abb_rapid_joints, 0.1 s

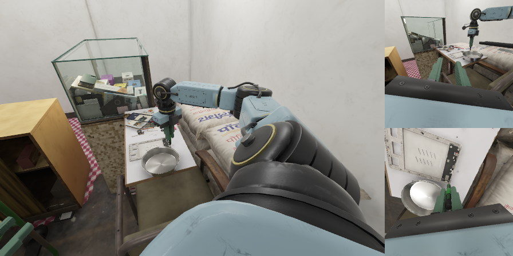R joints 36 76 -36 87 -101 90 21, 393 -546 805, 0 1 -100, -27 -96 -1, 12. L joints 16 2 -21 98 -99 55 104, 458 -69 873, 27 -96 0, -93 -26 -26, 30. Torso joints 186. Camera 59 -79 1236, 36 -74 -57, -90 -44 0
T_ROB_R: MoveAbsJ [35.6,75.9,-36.3,87.1,-100.8,89.7,21.3], vmax, fine, tool0;
T_ROB_R: g_MoveTo 11.9;
T_ROB_L: MoveAbsJ [16.5,1.6,-20.7,98.4,-99.3,55.5,103.7], vmax, fine, tool0;
T_ROB_L: g_MoveTo 30.4;
Set_torso [186.2];

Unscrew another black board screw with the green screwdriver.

T_ROB_R: MoveAbsJ [35.8,76.3,-37.1,87.3,-100.3,88.9,-1.5], vmax, fine, tool0;
T_ROB_R: g_MoveTo 0.4;
